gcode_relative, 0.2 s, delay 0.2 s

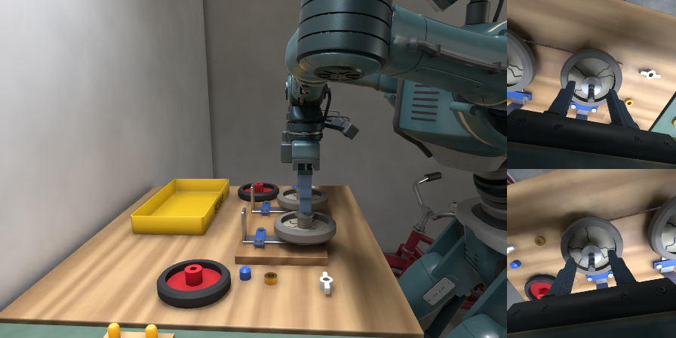R 346 -90 902, 0 -1 -100, 1 100 -1, 53. L 344 81 903, 0 0 -100, 1 100 0, 53. Base. Camera 369 771 1137, 10 -97 -24, -99 -10 -3

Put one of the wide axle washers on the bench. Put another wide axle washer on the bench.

T1 G91 G1 X-0.1 Y-0.2 Z-0.9 A-0.2 B0.2 C0.0 S0.4
T2 G91 G1 X0.3 Y1.0 Z-0.6 A-0.1 B0.2 C0.1 S0.0
